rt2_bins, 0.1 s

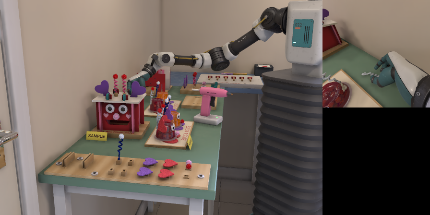R 535 -531 50, 28 44 -85, 87 -49 3, 12, tips 15 27 124, 15 65 125, 6 43 74, -10 40 66, -21 39 60. Base. Camera 1346 811 434, -56 -79 -27, -81 58 0

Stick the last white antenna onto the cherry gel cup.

0 130 130 124 128 128 128 248 129 135 126 129 120 126 128 128 128 128 127 127 128 128 127 128 128 128
